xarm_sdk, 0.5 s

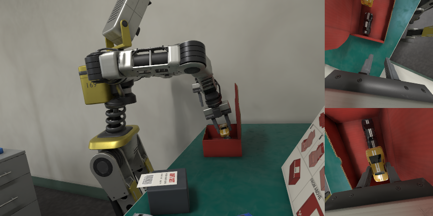R 452 55 99, 25 11 -96, 96 -12 24, 41. L 388 273 186, 9 -15 -98, -99 10 -10, 33. Base. Camera 365 -880 379, -19 97 -16, 98 17 -13
right.set_servo_cartesian([451.8, 54.6, 99.5, 166.0, -7.6, 84.8])
right.set_gripper_position(314)
left.set_servo_cartesian([388.1, 273.3, 186.2, -173.9, -8.1, -96.7])
left.set_gripper_position(256)
base.move(0.0, 0.0, 0.0)

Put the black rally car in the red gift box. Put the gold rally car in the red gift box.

right.set_servo_cartesian([457.7, 46.2, 39.2, 175.0, -0.6, 82.9])
right.set_gripper_position(239)
left.set_servo_cartesian([388.5, 273.4, 185.8, -174.0, -8.1, -96.7])
